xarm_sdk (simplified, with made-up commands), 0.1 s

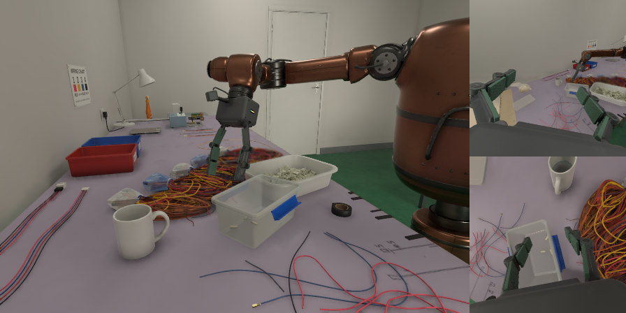R 514 -546 152, 42 1 -91, -15 -98 -8, 83. L 552 105 476, 31 -95 -7, -89 -26 -38, 138. Camera 1030 -198 373, -81 -50 -29, -52 85 -1
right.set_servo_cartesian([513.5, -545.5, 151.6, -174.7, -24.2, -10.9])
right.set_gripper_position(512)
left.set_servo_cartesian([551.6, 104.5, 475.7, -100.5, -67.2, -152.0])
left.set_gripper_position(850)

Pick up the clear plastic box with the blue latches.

right.set_servo_cartesian([528.2, -545.4, 121.7, -174.7, -24.2, -10.4])
right.set_gripper_position(275)
left.set_servo_cartesian([551.8, 104.2, 475.5, -100.5, -67.2, -152.0])
